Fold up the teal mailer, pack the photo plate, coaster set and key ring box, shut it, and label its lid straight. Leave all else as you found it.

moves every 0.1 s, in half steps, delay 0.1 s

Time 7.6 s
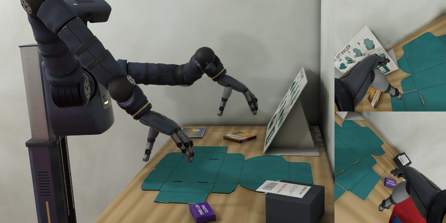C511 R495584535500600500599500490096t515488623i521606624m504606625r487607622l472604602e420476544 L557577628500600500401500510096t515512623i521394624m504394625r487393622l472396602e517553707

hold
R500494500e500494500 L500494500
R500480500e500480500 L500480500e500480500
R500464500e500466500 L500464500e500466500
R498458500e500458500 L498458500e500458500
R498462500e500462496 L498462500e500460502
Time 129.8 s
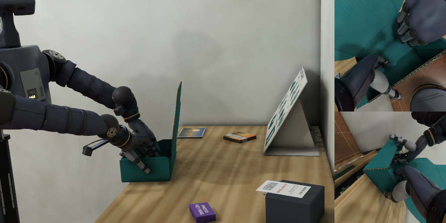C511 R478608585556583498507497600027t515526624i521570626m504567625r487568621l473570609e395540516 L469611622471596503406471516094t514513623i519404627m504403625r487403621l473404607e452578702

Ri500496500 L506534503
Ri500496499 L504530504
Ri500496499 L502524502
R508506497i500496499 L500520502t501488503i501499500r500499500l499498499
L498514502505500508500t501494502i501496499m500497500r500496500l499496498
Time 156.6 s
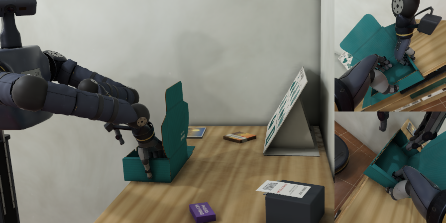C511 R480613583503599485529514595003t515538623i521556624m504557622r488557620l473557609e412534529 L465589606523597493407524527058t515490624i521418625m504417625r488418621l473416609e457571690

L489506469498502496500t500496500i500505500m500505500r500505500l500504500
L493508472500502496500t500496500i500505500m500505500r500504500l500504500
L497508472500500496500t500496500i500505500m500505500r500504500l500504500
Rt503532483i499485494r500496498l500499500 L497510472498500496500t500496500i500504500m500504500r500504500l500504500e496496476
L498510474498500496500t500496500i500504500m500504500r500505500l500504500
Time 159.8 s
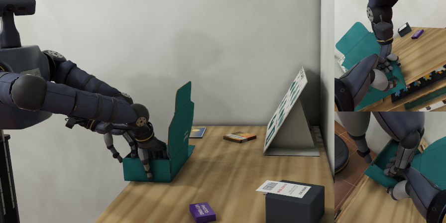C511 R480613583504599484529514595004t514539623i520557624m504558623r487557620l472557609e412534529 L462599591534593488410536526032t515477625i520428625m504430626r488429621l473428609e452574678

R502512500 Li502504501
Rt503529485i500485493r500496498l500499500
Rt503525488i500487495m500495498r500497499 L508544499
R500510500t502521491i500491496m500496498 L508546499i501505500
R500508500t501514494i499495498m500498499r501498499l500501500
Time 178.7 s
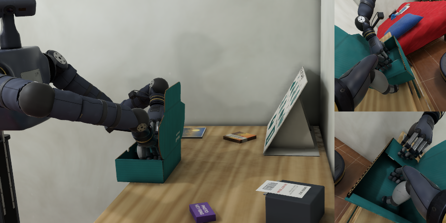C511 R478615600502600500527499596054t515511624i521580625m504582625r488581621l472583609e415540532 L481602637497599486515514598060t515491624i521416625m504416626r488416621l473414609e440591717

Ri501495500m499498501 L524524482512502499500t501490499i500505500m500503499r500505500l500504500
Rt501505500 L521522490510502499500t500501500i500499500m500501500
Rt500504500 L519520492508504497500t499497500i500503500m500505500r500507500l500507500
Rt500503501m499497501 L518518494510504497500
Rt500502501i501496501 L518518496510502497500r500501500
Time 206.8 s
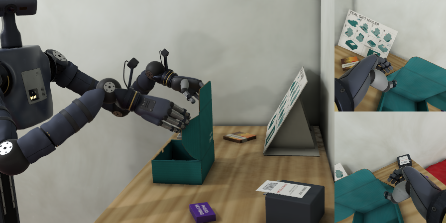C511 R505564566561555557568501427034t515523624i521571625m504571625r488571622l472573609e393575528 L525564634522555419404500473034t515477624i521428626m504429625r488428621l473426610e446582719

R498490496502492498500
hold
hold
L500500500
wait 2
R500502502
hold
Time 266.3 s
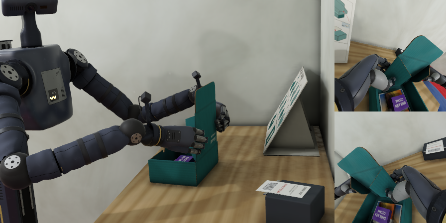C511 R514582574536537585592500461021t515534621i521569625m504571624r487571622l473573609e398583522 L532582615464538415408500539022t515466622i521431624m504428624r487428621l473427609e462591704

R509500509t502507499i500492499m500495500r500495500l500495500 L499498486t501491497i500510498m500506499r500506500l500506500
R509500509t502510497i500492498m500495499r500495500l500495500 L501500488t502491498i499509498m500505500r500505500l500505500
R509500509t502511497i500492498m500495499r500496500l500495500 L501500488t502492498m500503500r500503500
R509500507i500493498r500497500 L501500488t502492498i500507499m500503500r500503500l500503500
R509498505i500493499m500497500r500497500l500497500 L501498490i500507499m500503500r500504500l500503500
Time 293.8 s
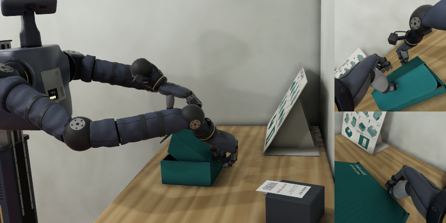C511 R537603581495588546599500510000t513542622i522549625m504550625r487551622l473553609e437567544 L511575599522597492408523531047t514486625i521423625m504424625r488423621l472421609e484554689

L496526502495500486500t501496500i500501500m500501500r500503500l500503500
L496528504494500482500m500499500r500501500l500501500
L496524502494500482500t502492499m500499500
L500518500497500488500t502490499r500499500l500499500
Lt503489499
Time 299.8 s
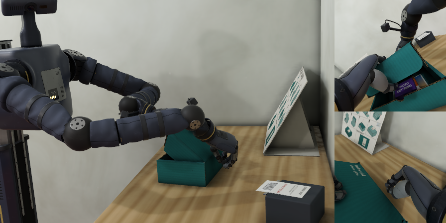C511 R537604581495588547599500510000t513542623i522550626m504550625r487551622l473553609e437567544 L509590601554581478425558530059t515484624i521411626m504410625r488410621l473413609e478569700

L492514503t501479496i499523498
Rt500502500 L492520503i500523498r500506500l500502500
L492524503t501479496m500509500r500507500
L490526505t501478495i500524497l500502500
L492524503505500510500t501477494l500503501
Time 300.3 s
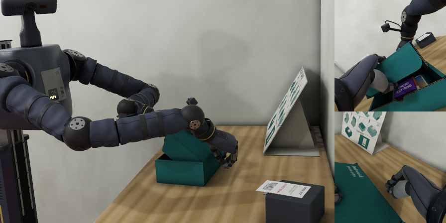C511 R537604581495588547599500510000t513542623i522549625m504550625r487551622l473553609e436567544 L507590602557579477427561529055t515482624i521412625m504411625r487412621l473414609e478570700

Lt501475494i499526497m501511499
hold
Lt500474493i499527497l500502500
Lt501472493i500528497r501508500
R498500500 L496514502
R492500501500502500500 L498512500t501471492i500525498m500513500l500503501
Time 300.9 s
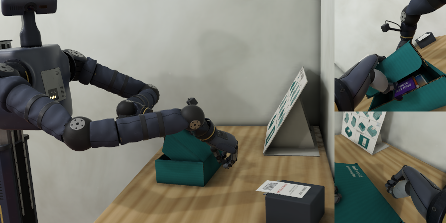C511 R537604581495588547599500510000t513542623i522549625m504551625r487551622l473553609e436567544 L507591602558578477427562529055t516481624i521411625m504411625r488412621l473414609e477571700

R490500501500504500500 L500510500t500474493i499522498m500511499
R492502501500504500500 L502510500t500483496i499516499m500508500r500506500l500502500
R492502501500504500500 L502508500t500494499i500505500m500502500r500502500l500501500
R492500503 L502506500t500501500i501499500m500499500r500499500l500499500
R492500503500504500500 L504504500t500501500i500498500m500498500r500498500
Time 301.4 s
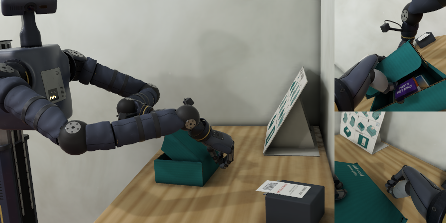C511 R534604582497588547600500507000t513542623i522549625m504551625r487551622l473553609e434568541 L507590602556580478426560530054t516481624i521411625m504411625r488412621l473414609e478570700

R492502501 L506500499t500499500i500500501m501500500
L502496500503500510500t500499500i500499500m500499500r500499500l500498500e508486499
R498500500 L496494502505500516500t500501500i500499500m500498500r500498500l500497500
L496492502508500519500i500499500m500498500r500498500l500497500
L496488502508500521500i500504501m500501501r500501501l500502501
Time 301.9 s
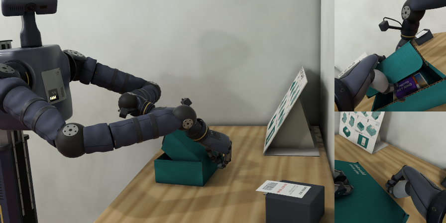C511 R533604582498588547600500505000t513542623i522549625m504551625r487551622l473553609e432570539 L507589602548585481421552532063t516485624i521407625m504407625r488408621l472410609e479568700

L496488502508500519500t500491500i499508501m500505501l500502501
L498488500506500518500t500480498i499514501m500508500l500501500
L498494500t501468493i499520500m500511499r500503500
Lt502464490i500523499m500513499r500505500
L500506502500500504500t501470492i500521499m500511499r500505500l500501500
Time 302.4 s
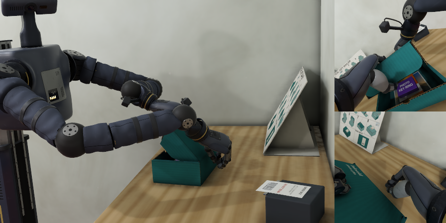C511 R533604582498588547600500505000t513542623i522549625m504551625r487551622l473553609e432569539 L506586602537591485415540535057t517481624i521409625m504409625r488409622l473410609e481564698

Lt499478495i500516500m500507500r500505500l499500500
Lt498487498i500510501m501503501r500503500
L498510502t497492499i500507501m501501501r500502500
Lt497496499i500505500
R502500500 Lt497497499i500504500m500501500r500501500l500499500
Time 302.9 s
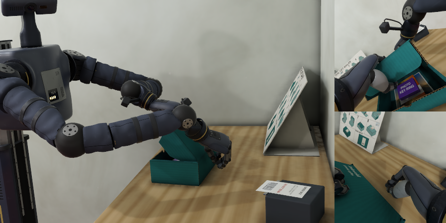C511 R532604582498588547600500505000t513542623i522549625m504551625r487551622l473553609e432570539 L506586602538591485416541535056t517481624i521411625m504410625r487412622l473411609e481564698

Lt497498500i501503500m499500500
R502500502t500501500 Lt497498500r501500500
Lt498495500m500501500
R502500500t500501499 Lt499490499i500506501m501502500r500501500
Lt499488499i500507501m501503500
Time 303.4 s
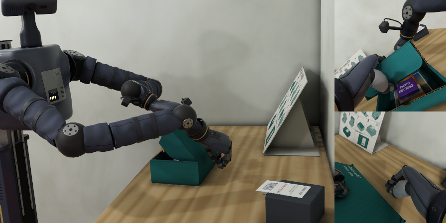C511 R533604582498588547600500505000t513542623i522549625m504551625r487551622l473553609e432569540 L506586602536592485415539534060t515484624i521410625m504409625r488411622l473410609e481564698

R498500500 Lt499495499i500504500m500502500r500501500
R494500505 Lt500502500i500500499m499500500r500501500
R490500505 Lt500504500i500499500m499498500r500499500l500499500
R491500507500498500500 Lt500504500i500497500m500497500r500497500l500497499
R491502507t500502500 L500504500502498504500t499500500i500500501m500499500r500499500l500499500
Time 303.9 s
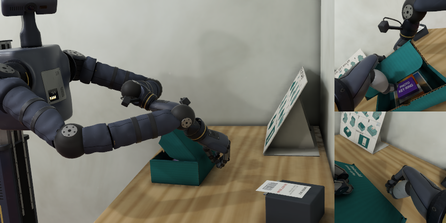C511 R531604583498588546600500506000t513541623i522549625m504550625r487551622l473553609e432570539 L506587602536592485415539535064t516486624i521408625m503408625r488410621l473409609e481564698

R490502505502496502500 L498502500503498508500t500501500i500499500m500499500r500499500l500498499
R490500505 L494500501503496510500t500512500i500494500m500494500r500494500l500495498
R490500505500498500500 L492500503505496512500t500514500m500493500r500493500
R492500505 L494500503505496510500t500513500m501494500r500494500l500498499
L498500500t500508499i499501500
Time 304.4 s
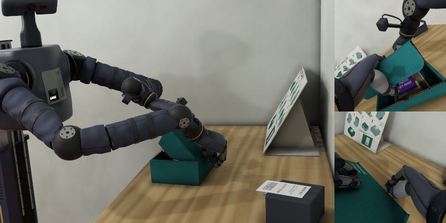C511 R529604585496588547600500508000t512542623i522549625m504551625r487551622l473553609e430571538 L504587603529595489411531533086t515501624i522400625m504400625r488401621l473403606e481564696

Lt499500500m500505500r500504500
L500500500t500498500r500505500
Lt500497501m500501500r500505500
L496504502500500498500t500491501i500506501m500501500r500501500l500501501
L490508503497500492500t500485502i500508502m500502501r500502501e499502508
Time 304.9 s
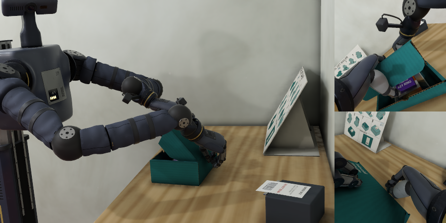C511 R529604585496588547600500508000t512542623i522549625m504551625r487551622l473553609e430571538 L504587603528595489411530533089t515505624i521401625m504400625r488402621l473404606e481563695

L488508505t501482502i500511502m500505501r500503501
L492504503500500502500t500487501i500512502m500506501r500505501l499499500
L496502500503500508500t500489500i500512501m500507500r500504500
L496502500503500510500m500506500l500501500
L496502500t499493500l500502501
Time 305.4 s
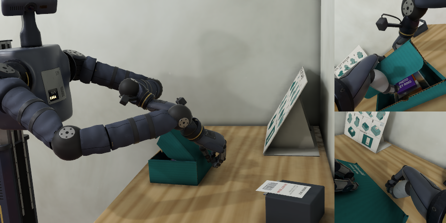C511 R529604585496588547600500508000t512542623i522549625m504551625r487551622l473553609e430571538 L503587604530595489411532533075t516492625i521403625m504402625r487404621l472405607e481563696

Lr500504501l500503501
Li500511501m500505500r500505501l499498499
R500500500 Lr500504501l500499500
hold
Lt499495500i500508501m500503500r500502500
R498500502 Lt500498500i500503500m500501500r500501500
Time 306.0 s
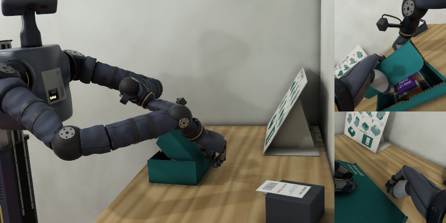C511 R529604585496588547600500508000t512542623i522549625m504551625r487551622l473553609e430571538 L502587604530595489411532533074t515492625i521404625m504403625r487405622l472406607e481563696

R494500503500498500500 L496504500t500501500i500499500m500499500r500499500
R494500503 L490494503t500502500i500498500m500498500r500498500l500498499
R494500503 L484482505501498506500t500499500i500501500m500501500r500501500l500499500
R494500505 L482472506503496512500t500500501i500501500m500501500r500500501l500498499
R492498505500498500500 L480472506508498519500t500503500i500498500m500497500r500497500l500496498
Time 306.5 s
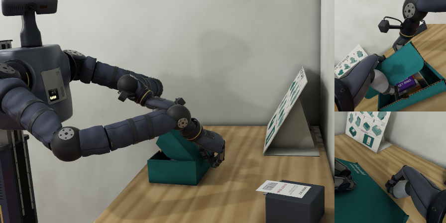C511 R527604585496588547600500509000t512542623i522549625m504551625r487551622l473553609e429571537 L500585605527596490410529532080t515495625i521400624m504400625r487402621l472405607e481563696

L480472506510500525500i500497500m500496500r500496500
L481474508508500523500t500499500i500500501m500499500r500499500l499497499
L477488508503500510500r500501500
L473504511497500492500i500507502m500502501r500503500l499500500
L471516511494500480500t500487500i500513502m500505501r500504500e497510514
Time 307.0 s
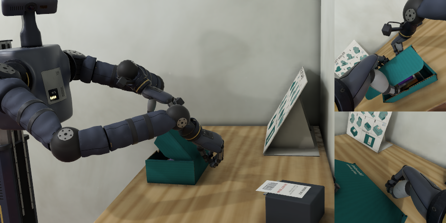C511 R527604586495588547600500510000t512542623i522549625m504551625r487551622l473553609e429571537 L494580607513599495407514533087t515498625i521397624m504396625r487399622l472403606e483560692

L471520511492500477500t501474499i500518503m500509501
L475520508492500475500t502460494i499525502m500512500r501506501
L477522508492500477500t502466494i499526502m500513500r501508501
L484518505497500488500t500475495i499527501m501515500r500506501l500503501
L492514503t499489498i500522501m501512500r500504501l500498499
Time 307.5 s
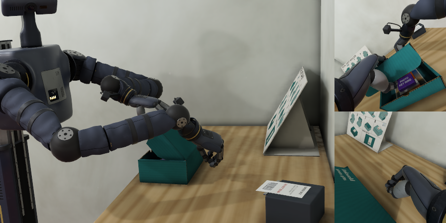C511 R527604586495588547600500510000t512542623i522549625m504551625r487551622l473553609e429572537 L488583609536592487413539530065t517479624i521400625m504399625r487401621l472403606e481563695

L498512500503500506500t498498500i500517501m500509500r500503501l500504502
Lt498502500i500514501m500507500r500502500
Lt498503501i500511502m500506501r500501500l500498499
Li500510501m501504500l500498499
Lr500502500l500501500
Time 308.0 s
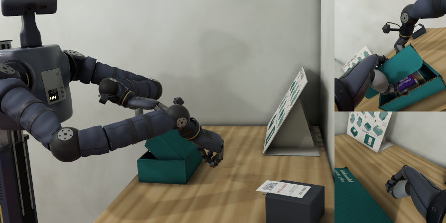C511 R527604586495588547600500510000t512542623i522549625m504551625r487551622l473553609e429572537 L487584609537592487413539530073t515490624i521402625m504402625r487402622l472405607e481564695

Li500509501r500501500
L506504499t499496500i500508501m500503501l500502501
L516504497t499497500i500507501m500502501
L528504493t499497500i500506501
L535506491t500498500i500505501
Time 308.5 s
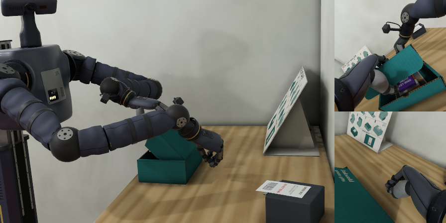C511 R526603586495588547600500510000t512542623i522549625m504551625r487551622l473553609e429572537 L489584608536592487413538530075t515493624i521404625m504403625r487403622l473409609e481564696

L537506489i500504501m500501500
L537504491t500498500e503492506
L530502493t500499500i500501500e502490504
Lt499500500i500498499
Lt500502500i500497499m500498500r500498500l500499500
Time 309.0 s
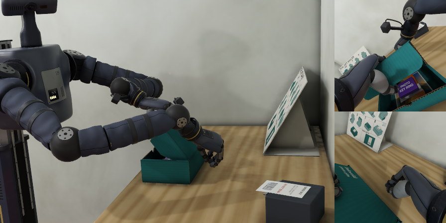C511 R527604586495588547600500510000t512542623i522549625m504551625r487551622l473553609e429571537 L497585606535593488412537531073t515494624i521407625m504404625r487403622l473409608e481563696

L500500498t500503500i500496500m500497500r500497500l500497499
Lt500504500i500495500m500495500r500496500l500496498
Lt500510500i500493500m500493500r500493500l500493497
Lt500516498i500491498m500488497r500488497l500488494
Lt500516497i500496500m500492499r500492498l499488494
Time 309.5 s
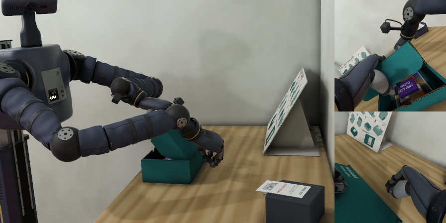C511 R527604586495588547600500510000t512542623i522549625m504551625r487551622l473553609e429571537 L497585606535593488412537531091t515504624i521398625m504397625r487396622l473404606e481562696

Lt500512496i500497500m500498500r500499500l499490494
Lm500503501r500503502l499497498
Lt500495502i500502500m500502500r500505502l500504502
Lt500489504i500502501r500505501l500505503
Lt500489504i500501500l500501501
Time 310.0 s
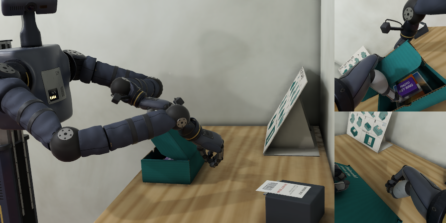C511 R527604586495588547600500510000t512542623i522549625m504551625r487551622l473553609e429571537 L497585606535593488412537531096t515516621i521397625m504393624r487395622l473398603e481562696

Li500501500m500501500r500503500l499500500
Li500503501m500502501
Lt501493502i500505501m500506501r500506500l499497499
Lt501492502i500506501m500506501r500506500l500496498
Lt500494502i500504501l500498499
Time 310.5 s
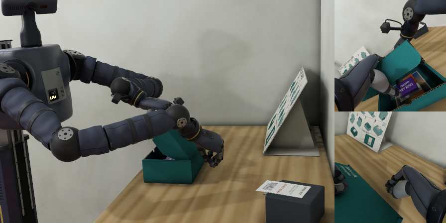C511 R527604586495588547600500510000t512542623i522549625m504551625r487551622l473553609e429571537 L497585606535593488412537531094t515508624i521400626m504397625r487401622l472396602e481562696

Lt500497501i500499500m500501500l500501501
Lt500499500i500500501l500501501
Lt500498500i500502500m500499500r500499500
Lt500499500i500502500m500498500r500497500l500498499
Lt500501500i500499500m500496500r500496500l500496497
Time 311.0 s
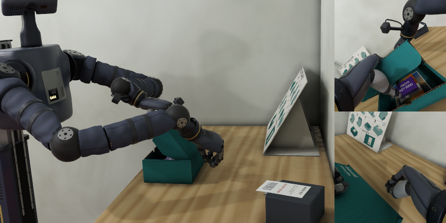C511 R527604586495588547600500510000t512542623i522549625m504551625r487551622l473553609e429571537 L497585606535593488412537531096t515510623i521400626m504399625r487403622l472397603e481562696

Lt500501500i500496499m500495500r500495500
Lt500502499i500492497m500493498r500490499l500493495
Lt500511494i500484492m500486493r500486495l499488491
Lt504516489i500480487m500488492r500484492l498485488
Lt499515489i500481486m500490494l499492493
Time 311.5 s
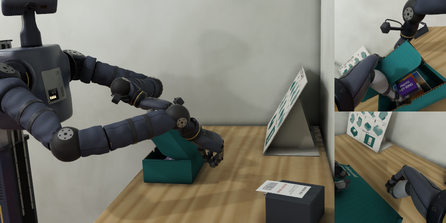C511 R527604586495588547600500510000t512542623i522549625m504551625r487551622l473553609e429571537 L497585606535593488412537531096t516521619i521390622m504386621r487389619l472386595e481562696

Lt496508492i500491493r500493496l500499499
Lt496504495i500501500m500498499r500497498
Lt498501498
Li500504502
Lt499500500i500501501
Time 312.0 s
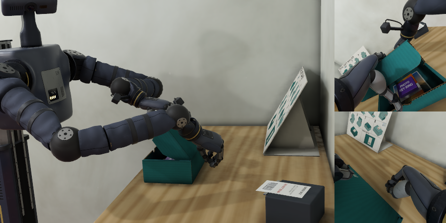C511 R527604586495588547600500510000t512542623i522549625m504551625r487551622l473553609e429571537 L497585606535593488412537531096t513534608i521380615m504380617r487379613l472383592e481562696

Lt499501499
Lt499502499
hold
hold
Lt500501499
hold
hold
hold
Lt501500500
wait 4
Lt500501501
hold
hold
Lt498500500
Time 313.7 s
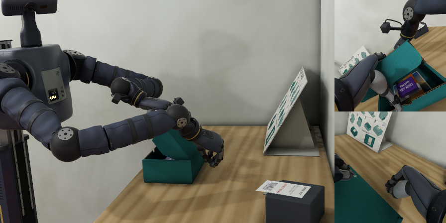C511 R527604586495588547600500510000t512542623i522549625m504551625r487551622l473553609e429571537 L497585606535593488412537531096t513537607i521380615m504380617r487379613l472383592e481562696

Lt499500500
Lt502499500
Lt502500499
Lt499499499
Lt497500498
hold
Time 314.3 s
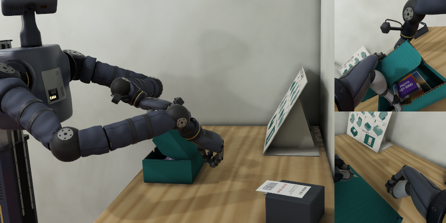C511 R527604586495588547600500510000t512542623i522549625m504551625r487551622l473553609e429571537 L497585606535593488412537531096t513536606i521380615m504380617r487379613l472383592e481562696

Lt499500499
hold
hold
hold
Rt501502500 Lt501500500
hold
Lt501500501
hold
hold
Lt501500500
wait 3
Rt500502499 L498496502500498502500
L492486503503494508500
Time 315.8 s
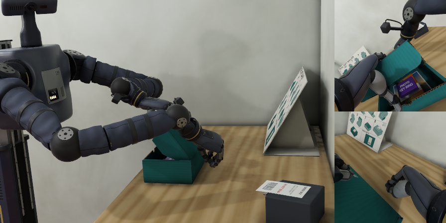C511 R527604586495588547600500510000t513542623i522549625m504551625r487551622l473553609e429571537 L497585606534593488412537531096t513537606i521380615m504380617r487379613l472383592e481562696

L488478503505492514500
L488472503505492516500
L488464503505494516500t501494506
L490454503505496516500t501492508
L494448503503498516500t501494506i500501501m500501501r500501501l500501501e513462485
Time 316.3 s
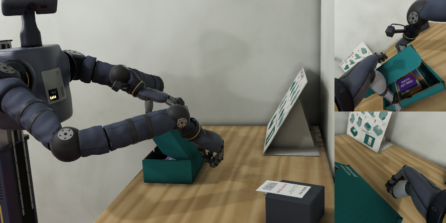C511 R527604586495588547600500510000t513542623i522549625m504551625r487551622l473553609e429571537 L494577607523597493406524526096t514534609i521380615m504380617r487379613l472383592e483560691

L502446500503500512500t501496503e515444491
L512444497503500508500t501497502i500503502m500503502r500503502l500503502e516434497
L516444497503500506500t500496502l500502502e514422503
L514454497t500496502m500501500e511434507
L508476499500500502500t500493503i500505502m500503501e505466506
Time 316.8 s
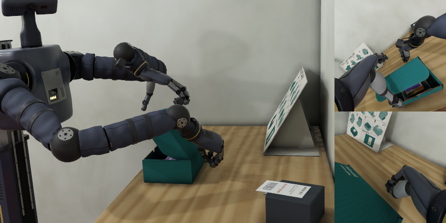C511 R527604586495588547600500510000t513542623i522549625m504551625r487551622l473553609e429572537 L495563607514599496405515526096t515526615i521383617m504382619r487382615l472385594e486544689

Lt500498501i501500500m500501500
Lt500496502i500502501m500502501
Lt500502500i500498499m500499500
Lt500502500i500499500
Lt500500501i500501502m500500501
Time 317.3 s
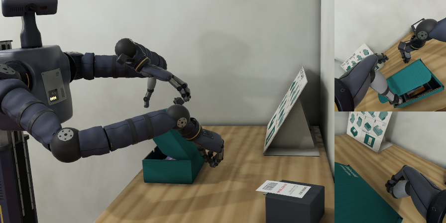C511 R527604586495588547600500510000t513542623i522549625m504551625r487551622l473553609e429572537 L496561606513599496405514527096t515522618i521385618m504384619r487382615l472385595e487540690

Lt500495504i500506505m500504503r500503502l500502501
Lt500491505i500510506m500508505r500507505l500505504
Lt500491504m500509505r500508505l500507506
Lr500508504
Ll500506504
